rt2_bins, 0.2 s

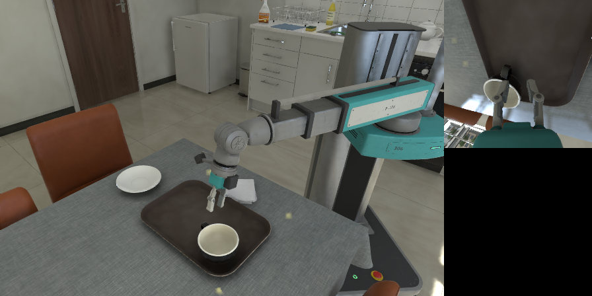R 347 -657 97, 19 -20 -96, -66 70 -27, 30. Camera 951 -692 655, -85 7 -53, 7 100 1

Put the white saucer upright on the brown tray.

0 98 108 134 112 115 110 146
